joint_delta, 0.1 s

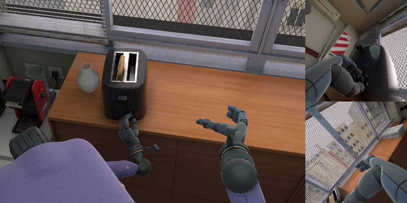R joints 100 38 -37 110 -97 75 -66, 474 -87 488, 2 97 -25, 97 -7 -21, 83, tips 17 -11 104, 26 92 107, 7 92 107. L joints 20 11 -30 85 -101 -107 132, 484 346 38, 61 80 0, 56 -42 -72, 15, tips 17 -23 105, 26 -54 107, 7 -54 107. Torso joints 298. Camera 0 -450 1176, 40 54 -74, 81 -58 2

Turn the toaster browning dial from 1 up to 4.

L496508495502492507478486t501491498i500508497m500504499
